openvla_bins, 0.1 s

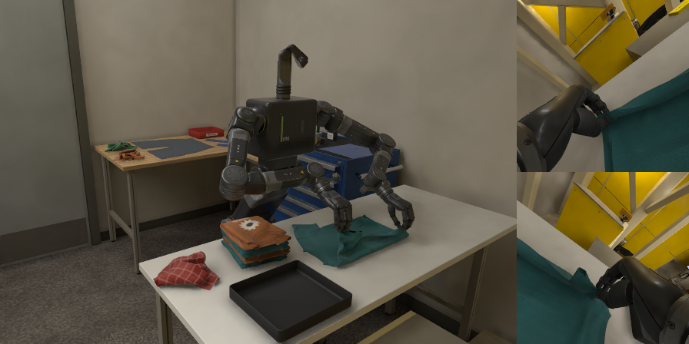R 304 195 1368, 15 99 7, 57 -3 -82, 0, tips 15 41 123, 21 54 126, 4 53 125, -13 48 122, -27 49 109. L 560 217 1511, 16 99 5, -57 5 82, 0, tips 17 -43 122, 22 -58 125, 4 -57 125, -13 -54 122, -28 -55 110. Base. Camera 1482, 2 -96 -29

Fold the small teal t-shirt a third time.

124 131 134 126 128 126 0 128 128 128 128 128 128 128 128 128 128 128 128 128 128 128 127 129 130 126 129 126 0 128 128 128 128 128 128 128 128 128 128 128 128 128 128 128 128 128 128
